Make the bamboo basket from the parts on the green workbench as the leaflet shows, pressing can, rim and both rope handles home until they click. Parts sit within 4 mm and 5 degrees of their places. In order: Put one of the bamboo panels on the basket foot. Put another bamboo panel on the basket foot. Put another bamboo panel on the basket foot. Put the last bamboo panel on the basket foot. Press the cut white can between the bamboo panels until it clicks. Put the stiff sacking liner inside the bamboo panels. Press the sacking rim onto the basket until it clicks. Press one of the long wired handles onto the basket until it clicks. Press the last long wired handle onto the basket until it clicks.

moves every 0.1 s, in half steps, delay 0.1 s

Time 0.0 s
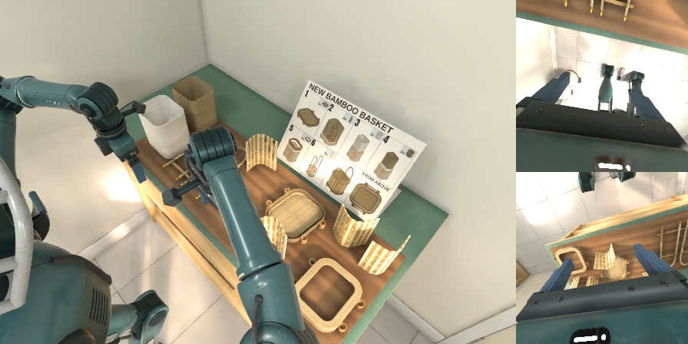C551 R482645338501600501432500574110e508607269 L416660387501600500568500427110e345619406

hold
R500494500 L500494500
R500482500e500482500 L500482500e500482500
R500464500e500464500 L500464500e500464500
R500452500e500454500 L500452500e500454500
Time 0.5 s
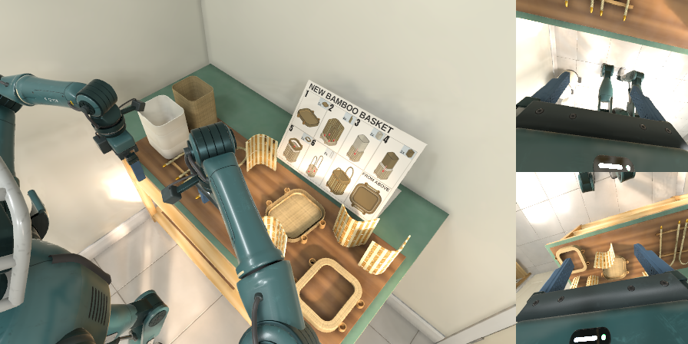C551 R482642338501600501432500573110e507606269 L416657387501600500568500427110e345618406

R500448500e499454501 L500448500e501454499
R500452500e499456501 L500452500e500456500
R500458500e500458500 L500458500e500458500
R500466500e501460499 L500466500e499460501
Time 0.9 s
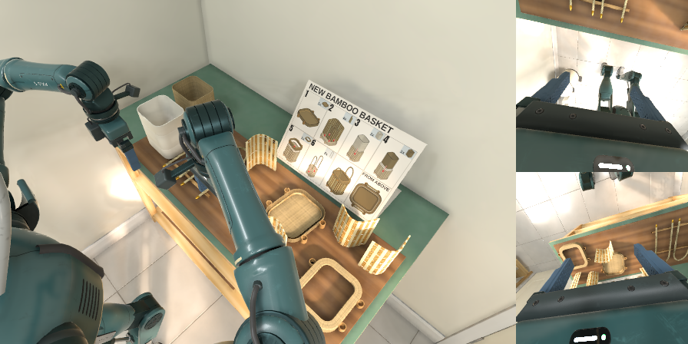C551 R482630338501600501432500573110e507594269 L416646387501600500568500427110e345606406

R500480500e504470499 L500480500e499470501
hold
hold
hold
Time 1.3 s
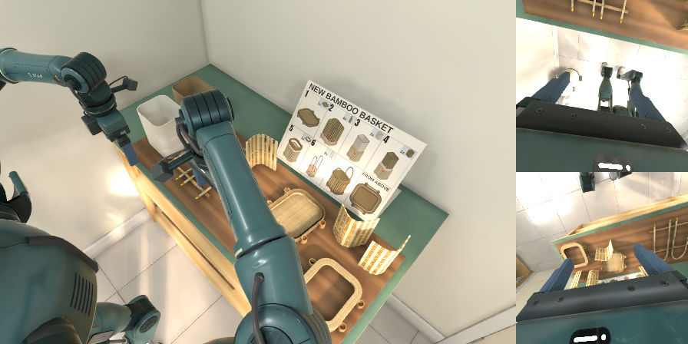C551 R482628338500600501432500573110e508590269 L416643387501600500568500427110e345602406

hold
hold
B505499501
B516496502
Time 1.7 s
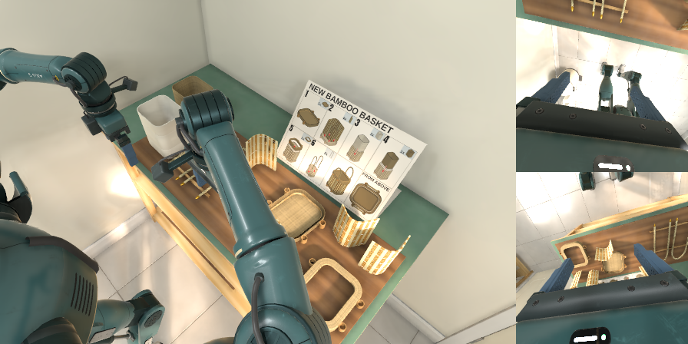C551 R482628338501600501432500573110e508590269 L416643387501600500568500427110e345602406

B531492504
B544489506
B553488507
B556487507
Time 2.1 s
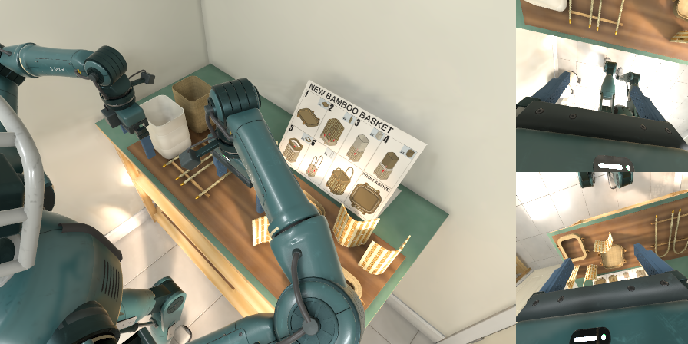C551 R494627346501600501431500573110e518590275 L427643394501600501569500428110e354602411

B552488506
B542490505
B529493504
B514497502
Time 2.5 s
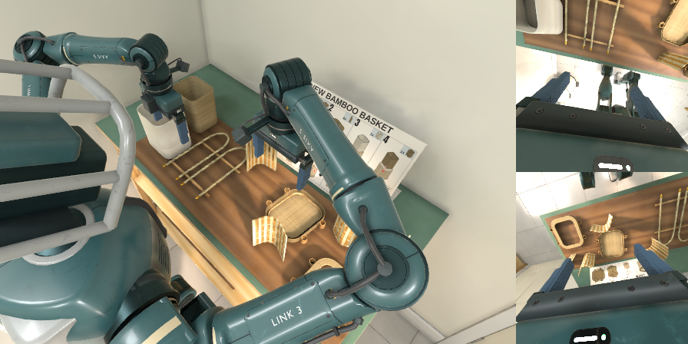C551 R513628360500600500430500571110e540590291 L445644406500600500571500429110e373602423

hold
hold
hold
hold
